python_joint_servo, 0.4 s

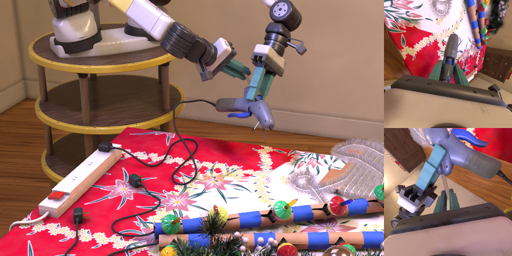R joints 1 67 23 55 31 66 16, 730 177 229, -15 84 -52, -42 -53 -74, 10. L joints 23 56 21 66 16 47 -2, 811 168 178, 32 -55 -78, 27 -73 62, 33. Camera 2251 -689 825, -83 38 -40, 42 91 -1
right.servo_j([0.010, 1.163, 0.410, 0.953, 0.545, 1.148, 0.278])
right.gripper.move(0.010)
left.servo_j([0.410, 0.978, 0.361, 1.152, 0.275, 0.826, -0.040])
left.gripper.move(0.033)

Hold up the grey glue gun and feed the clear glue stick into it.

right.servo_j([0.004, 1.144, 0.404, 0.980, 0.551, 1.122, 0.301])
right.gripper.move(0.000)
left.servo_j([0.411, 0.980, 0.363, 1.147, 0.276, 0.831, -0.042])
left.gripper.move(0.025)
